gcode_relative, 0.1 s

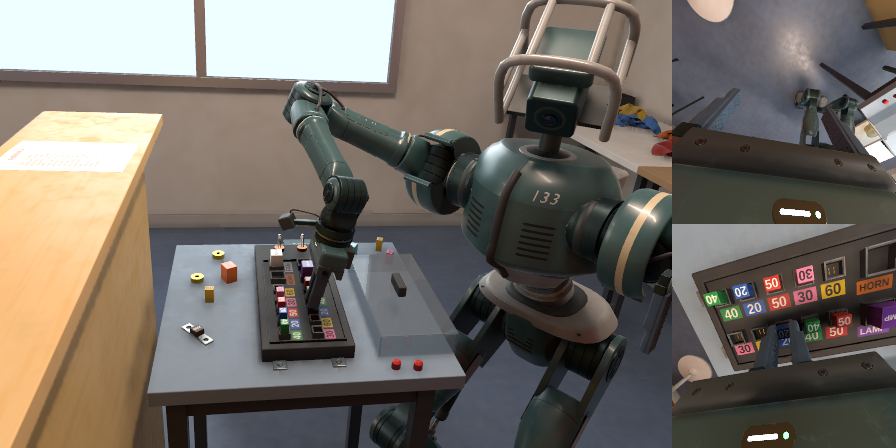R 420 -187 59, 19 -12 -98, -54 -84 0, 16. L 390 408 262, 0 0 -100, 0 -100 0, 110. Base. Camera 1020 497 620, -62 -66 -41, -75 66 6

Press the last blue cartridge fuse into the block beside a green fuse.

T1 G91 G1 X0.0 Y0.0 Z-0.6 A0.0 B0.0 C0.0 S0.0
